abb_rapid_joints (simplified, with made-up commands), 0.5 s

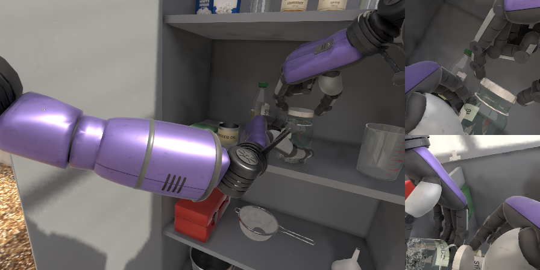R joints 41 23 -28 86 58 -62 -79, 955 -216 182, 67 -1 -74, 1 100 0, 47, tips 26 31 218, 27 130 219, 11 79 109, -18 74 99, -38 74 89. L joints 36 -15 -56 41 96 45 -1, 955 -214 73, 74 -63 -24, -67 -67 -31, 104, tips 27 -18 218, 37 -150 219, 7 -145 219, -22 -146 213, -48 -148 191. Torso joints 704. Camera 217 -215 292, 87 39 -31, 43 -90 6
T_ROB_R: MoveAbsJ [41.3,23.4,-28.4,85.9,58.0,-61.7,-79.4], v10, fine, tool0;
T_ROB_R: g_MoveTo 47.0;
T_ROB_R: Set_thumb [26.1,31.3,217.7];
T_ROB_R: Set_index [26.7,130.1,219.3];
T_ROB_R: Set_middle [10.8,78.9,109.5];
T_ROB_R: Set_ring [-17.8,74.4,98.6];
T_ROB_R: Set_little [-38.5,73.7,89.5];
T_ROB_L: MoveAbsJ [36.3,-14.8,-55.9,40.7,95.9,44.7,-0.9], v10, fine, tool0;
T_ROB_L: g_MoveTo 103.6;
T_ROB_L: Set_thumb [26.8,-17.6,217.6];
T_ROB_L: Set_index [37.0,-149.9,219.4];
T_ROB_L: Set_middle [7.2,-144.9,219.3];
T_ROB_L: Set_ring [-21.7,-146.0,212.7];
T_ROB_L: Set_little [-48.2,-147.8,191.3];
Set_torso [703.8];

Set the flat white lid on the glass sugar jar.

T_ROB_R: g_MoveTo 32.0;
T_ROB_R: Set_thumb [28.1,59.0,213.3];
T_ROB_R: Set_index [29.5,103.1,214.2];
T_ROB_R: Set_middle [11.3,78.4,109.8];
T_ROB_R: Set_ring [-17.8,74.2,98.7];
T_ROB_R: Set_little [-37.4,72.8,89.7];
T_ROB_L: g_MoveTo 93.6;
T_ROB_L: Set_thumb [26.1,-25.3,217.6];
T_ROB_L: Set_index [36.5,-150.0,219.4];
T_ROB_L: Set_middle [6.3,-140.6,219.4];
T_ROB_L: Set_ring [-21.6,-136.1,212.7];
T_ROB_L: Set_little [-48.2,-139.4,191.2];
